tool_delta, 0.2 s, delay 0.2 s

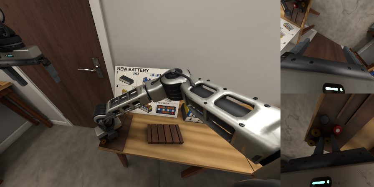R -146 509 215, 0 100 0, 82 0 57, 22. L -393 211 305, 0 100 0, -98 0 -17, 110. Base. Camera 532, 0 67 74, 100 0 0

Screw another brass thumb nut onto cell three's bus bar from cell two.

R500501472500500500491 B500500500
